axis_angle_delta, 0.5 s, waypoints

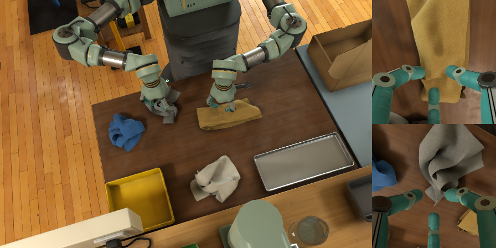R 436 -274 913, 0 0 -100, 11 99 0, 39, tips 0 -28 147, 24 14 146, -24 14 147. L 498 -37 867, 0 0 -100, 92 39 0, 35, tips 0 28 146, 21 -12 146, -21 -12 145. Base. Camera 1037 -252 1953, -42 5 -91, 27 96 -7

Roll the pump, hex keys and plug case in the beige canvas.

right position: 2.3 3.0 -0.8; rotation: 0.00 0.02 -1.00 12.4; gripper: 4.0; thumb: 0.0 0.0 -0.1; index: 0.0 0.0 0.0; middle: 0.0 0.0 0.0
left position: 1.0 2.4 0.0; rotation: 0.00 0.01 1.00 24.5; gripper: 3.9; thumb: 0.0 0.0 0.0; index: 0.2 -0.1 0.1; middle: -0.4 -0.2 0.1
base: 0.1 0.0 0.1
